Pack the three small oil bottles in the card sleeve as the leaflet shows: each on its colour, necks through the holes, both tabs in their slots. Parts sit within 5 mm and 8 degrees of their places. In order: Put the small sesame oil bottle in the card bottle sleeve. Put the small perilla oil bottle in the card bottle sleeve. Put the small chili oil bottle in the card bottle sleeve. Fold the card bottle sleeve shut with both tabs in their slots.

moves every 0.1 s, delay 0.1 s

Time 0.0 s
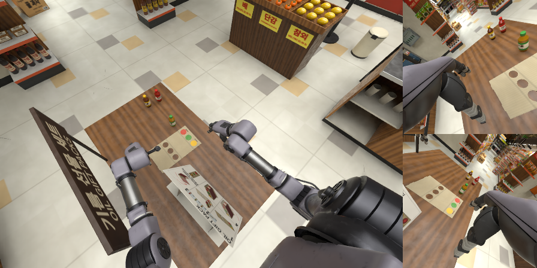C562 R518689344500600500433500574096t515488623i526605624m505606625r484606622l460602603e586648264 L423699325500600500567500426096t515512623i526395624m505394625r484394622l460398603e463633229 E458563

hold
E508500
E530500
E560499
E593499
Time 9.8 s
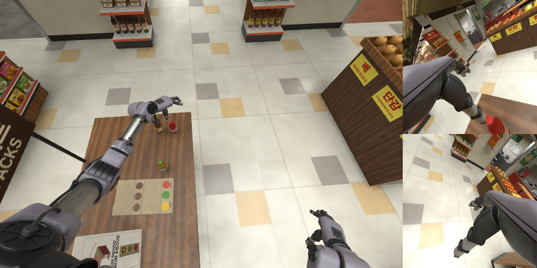C562 R611691252500600500550500587096t515488623i526605624m505606625r484606622l460602603e556649163 L460690392524596518438529427096t515512623i526395624m505394625r489460566l473463560e420638288 E530562

L450497497488490513500
L459496497491491511500
L469496498493492509500
L479496499496494506500
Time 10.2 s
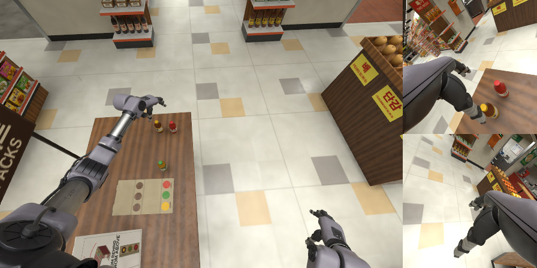C562 R611691252500600500550500587096t515488623i526605624m505606625r484606622l460602603e556649163 L438689390504600503446505416096t515512623i526395624m505394625r489460566l473463560e412635289 E530562

L489498500498497503500
hold
L501500500
hold
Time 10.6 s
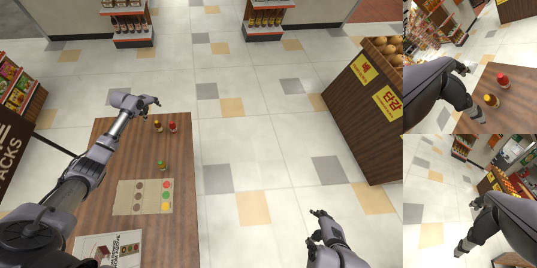C562 R611691252500600500550500587096t515488623i526605624m505606625r484606622l460602603e556649163 L434688390500600500449500414096t515512623i526395624m505394625r489460566l473463560e410634290 E530562

hold
L500511499t500498501i500502501m500502500
L501524499t500495501i499505501m500506500
L501534499t500491501i499509501m500509500
L501538500t500490501i499510500m500511500
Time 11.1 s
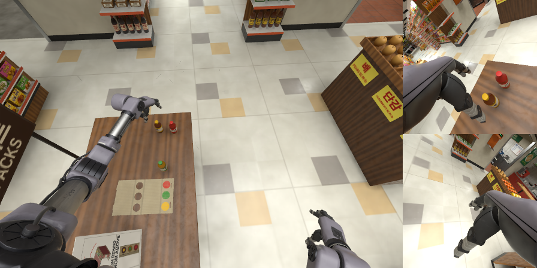C562 R611691252500600500550500587096t515488623i526605624m505606625r484606622l460602603e556649163 L434693390500600500449500414096t515510624i526397625m505396625r489460566l473463560e412635290 E530562

L500536500t500489500i499510500m500511500
L500530500t500489500i499510500m500511500
L500524500t500489500i499510500m500511500
L500516500t500489500i499511500m500511500
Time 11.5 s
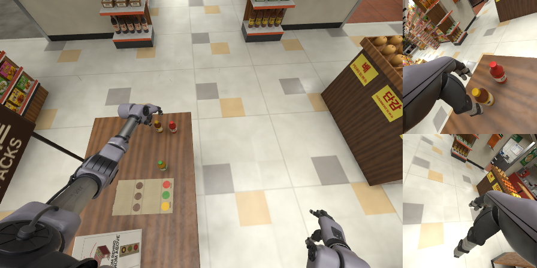C562 R611691252500600500550500587096t515488623i526605624m505606625r484606622l460602603e556649163 L434709390500600500449500414072t515497624i524410626m505410625r489460566l473463560e420635293 E530562

L500508500t500489500i499511500m500511500
Lt500489500i499511500m500511500
L499500500t500492500i500505500m500505500
Lt500498500i500504500m500504500
